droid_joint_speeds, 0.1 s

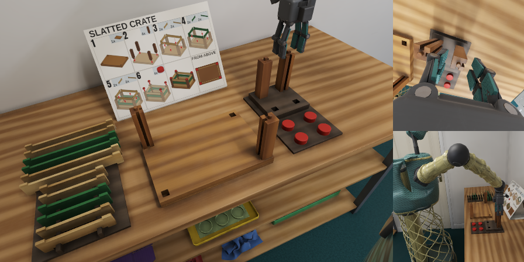R joints 138 58 15 113 103 53 -131, 630 -463 980, 1 0 -100, -25 -97 0, 54. Torso joints 754. Base. Camera 213 162 1361, 60 -37 -71, -60 -79 -9

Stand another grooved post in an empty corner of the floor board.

[-0.18, -0.02, 0.02, -0.04, -0.09, -0.14, 0.05, 0.51, 0.000, 0.000, 0.000, 0.00]
